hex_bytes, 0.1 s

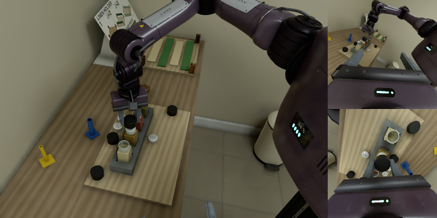R -73 642 597, 0 100 0, -95 0 -31, 43. L 49 435 180, 2 16 99, 90 -44 6, 110. Camera 805, 5 70 71, 100 -7 0

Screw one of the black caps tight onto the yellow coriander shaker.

7F97FB84A8038007ACA5A800800800800800800000
